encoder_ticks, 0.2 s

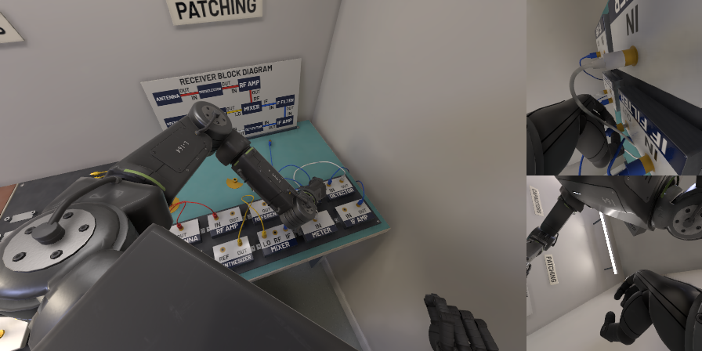R joints -51 11 17 135 158 -60 -154, 277 -188 1086, 91 42 8, -24 35 91, 12, tips 14 22 90, 14 57 91, 5 36 63, -8 34 55, -18 33 50. L joints 78 24 -123 111 -1 -80 51, 512 74 900, 64 52 -57, -63 78 0, 1, tips 13 -29 90, 15 -48 92, 5 -38 52, -8 -36 47, -18 -35 43. Torso joints 786. Base. Head 29 53. Camera 118 35 1447, 53 29 -80, 48 -88 0
1473,2172,2237,3586,3841,1370,296,12,14,22,90,14,57,91,5,36,63,-8,34,55,-18,33,50,2931,2317,649,3307,2032,1134,2631,1,13,-29,90,15,-48,92,5,-38,52,-8,-36,47,-18,-35,43,786,0,0,2048,2373,2652

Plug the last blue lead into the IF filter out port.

1472,2172,2238,3588,3841,1371,297,12,14,21,91,14,57,91,5,36,63,-8,34,55,-18,33,49,2913,2325,649,3308,1994,1129,2650,0,18,-54,72,21,-23,71,5,-38,53,-9,-36,47,-18,-34,43,785,0,0,2048,2373,2652
